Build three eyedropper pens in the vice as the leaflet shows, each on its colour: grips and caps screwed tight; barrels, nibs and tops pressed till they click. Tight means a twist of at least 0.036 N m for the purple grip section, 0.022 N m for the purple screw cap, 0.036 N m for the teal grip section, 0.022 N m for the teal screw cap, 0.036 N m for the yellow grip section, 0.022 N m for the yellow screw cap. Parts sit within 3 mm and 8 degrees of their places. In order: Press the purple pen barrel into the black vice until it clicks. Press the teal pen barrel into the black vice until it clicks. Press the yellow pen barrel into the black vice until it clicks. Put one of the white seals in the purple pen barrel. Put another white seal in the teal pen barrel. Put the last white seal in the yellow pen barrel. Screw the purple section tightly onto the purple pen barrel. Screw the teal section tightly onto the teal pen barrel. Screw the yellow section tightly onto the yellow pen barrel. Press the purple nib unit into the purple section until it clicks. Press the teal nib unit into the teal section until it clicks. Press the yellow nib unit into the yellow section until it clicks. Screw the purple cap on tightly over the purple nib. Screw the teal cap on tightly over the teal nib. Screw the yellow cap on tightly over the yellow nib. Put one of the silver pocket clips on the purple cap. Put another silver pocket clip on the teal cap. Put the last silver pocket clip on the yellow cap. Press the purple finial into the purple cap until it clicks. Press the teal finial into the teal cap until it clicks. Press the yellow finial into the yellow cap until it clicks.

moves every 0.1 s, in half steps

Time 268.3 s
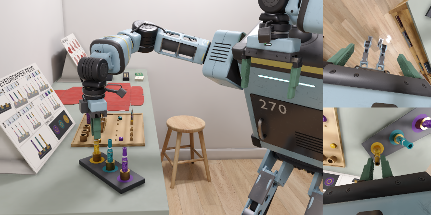C519 R451607488499600502549502413019e486535555 L566554441500600501429500571110e623513390

R500500500500444500490
R500500500500490500500
R500500500500536500500e500502502
R500500500500574500500
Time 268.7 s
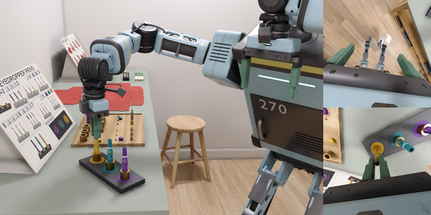C519 R451607488499600502545502411012e486535555 L566554441500600501429500571110e623513390

R500500500500596500500
R500500500500604502497
R500500500500608502497
R500500500500608500505e500500498
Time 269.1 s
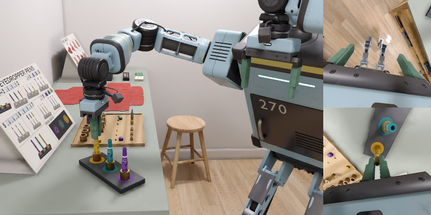C519 R451607488499600502468501405012e486533554 L566554441500600501429500571110e623513390

R500500500500606500500
R500500500500606502500
R500500500500606502500
R500500500500608502500
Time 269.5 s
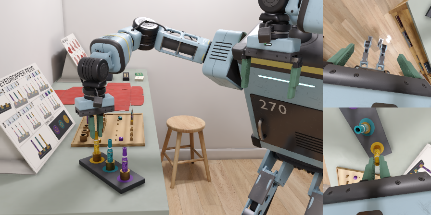C519 R451607488499600502410500457012e486532553 L566554441500600501429500571110e623513390

R500500500498608500500
R500500500498608500500
R500500500500606502500
R500500500500606502500
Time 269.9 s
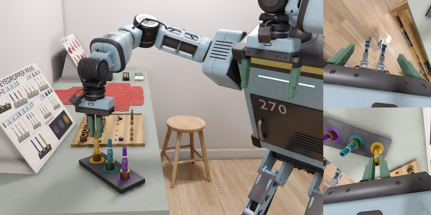C519 R451607488499600502407498536012e487530552 L566554441500600501429500571110e623513390

R500500502500608500500
R500500500500608500500
R500500500500606500500e501494496
R500500500500606502500
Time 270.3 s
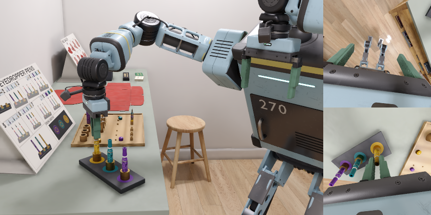C519 R451607488499600501463498593012e487527551 L566554441500600501429500571110e623513390

R500500500500606502500
R500500500500608502500
R500500500500608500500
R500500500498606500500
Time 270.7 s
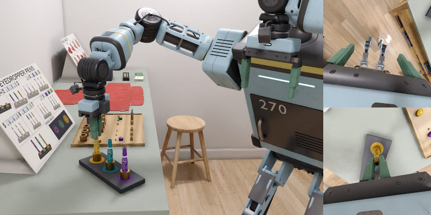C519 R451607488499600502542499591012e488524549 L566554441500600501429500571110e623513390

R500500500500606502500
R500502500500606502500
R500502500500608502500
R500502500500608502500
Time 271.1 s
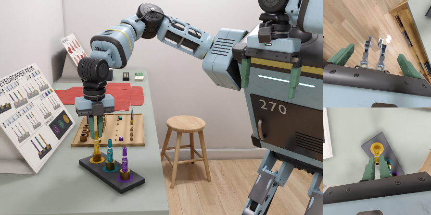C519 R451607488499600502595501532012e490520547 L566554441500600501429500571110e623513390

R500502500500604500500
R498502500500584500500
R498500500500560502500
R500500500500532502500
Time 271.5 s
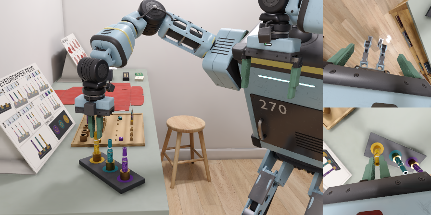C519 R451607488499600502597502477012e491517544 L566554441500600501429500571110e623513390

hold
hold
R500500500500478500510
R500500500500450500507
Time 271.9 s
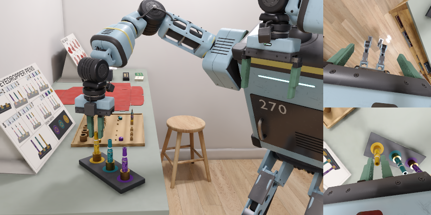C519 R451607488499600502599502486022e491517544 L566554441500600501429500571110e623513390

R500500500500422500500
R500500500500402498500
R500502500500394498500
R500502500500392500500
